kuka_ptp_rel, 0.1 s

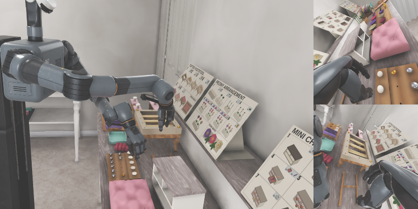R joints 76 42 -71 78 105 -54 -34, 649 -20 253, 0 0 -100, 23 97 0, 42, tips 17 17 124, 26 76 124, 6 76 125, -13 40 66. L joints 30 23 -58 99 17 -61 27, 532 -47 100, 7 7 -100, -75 66 0, 12, tips 17 -26 123, 25 -66 125, 6 -44 75, -13 -40 67. Torso joints 743. Base. Camera 677 -1238 759, -5 95 -32, 99 8 8

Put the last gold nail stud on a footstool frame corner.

R: PTP_REL {A1 0.02, A2 -0.07, A3 -0.01, A4 -0.07, A5 -0.01, A6 -0.01, A7 0.00}
R: GRIP(42.0)
L: PTP_REL {A1 -0.32, A2 -1.98, A3 -1.52, A4 -1.55, A5 -1.66, A6 0.49, A7 0.79}
